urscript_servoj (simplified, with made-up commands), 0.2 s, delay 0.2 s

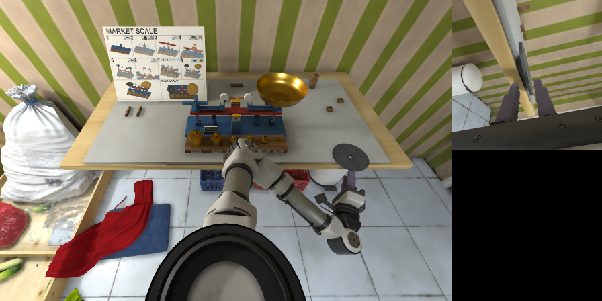R joints 3 70 122 116 29 -105 -18, 574 -421 14, 91 -42 0, 0 0 100, 24. Torso joints 651. Base. Head 0 52. Camera 245 0 585, 61 0 -79, 0 -100 0
servoj([0.0586, 1.2158, 2.1271, 2.0242, 0.5080, -1.8263, -0.3119])
rq_move(198)
set_torso([0.651])
set_base([0.000, 0.000, 0.0000])
set_head([-0.0017, 0.9089])

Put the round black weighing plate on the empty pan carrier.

servoj([0.0249, 1.1816, 2.0802, 1.9698, 0.5316, -1.7336, -0.2802])
set_torso([0.652])
set_head([-0.0029, 0.9087])
